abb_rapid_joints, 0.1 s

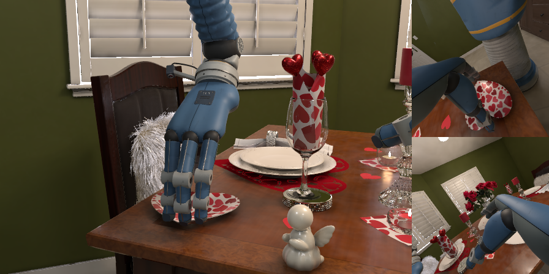R joints 108 43 26 98 95 -48 -110, 750 -175 255, 14 94 -30, 96 -6 28, 154, tips 26 -17 196, 37 167 199, 7 168 200, -22 168 194. L joints 114 -11 -15 91 -126 66 11, 542 213 44, -1 -1 -100, 60 80 -1, 154, tips 26 17 196, 37 -167 198, 7 -168 200, -22 -169 194. Torso joints 288. Camera 276 -578 343, 34 91 -22, 94 -35 0
T_ROB_R: MoveAbsJ [108.3,42.9,26.1,97.5,95.1,-48.0,-110.1], vmax, fine, tool0;
T_ROB_R: g_MoveTo 153.6;
T_ROB_R: Set_thumb [26.3,-17.3,196.4];
T_ROB_R: Set_index [37.1,167.0,198.5];
T_ROB_R: Set_middle [7.0,167.8,199.6];
T_ROB_R: Set_ring [-22.1,168.4,193.7];
T_ROB_L: MoveAbsJ [114.0,-10.8,-15.3,91.2,-126.0,65.8,10.9], vmax, fine, tool0;
T_ROB_L: g_MoveTo 153.6;
T_ROB_L: Set_thumb [26.5,17.4,196.4];
T_ROB_L: Set_index [37.0,-167.1,198.5];
T_ROB_L: Set_middle [7.0,-167.8,199.5];
T_ROB_L: Set_ring [-22.0,-168.6,193.6];
Set_torso [288.2];

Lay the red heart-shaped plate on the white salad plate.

T_ROB_L: MoveAbsJ [113.3,-10.7,-15.3,90.9,-125.8,65.4,10.6], vmax, fine, tool0;
T_ROB_L: Set_thumb [26.4,17.3,196.4];
T_ROB_L: Set_index [37.1,-167.0,198.5];
T_ROB_L: Set_middle [7.0,-167.6,199.6];
T_ROB_L: Set_ring [-22.1,-168.6,193.6];
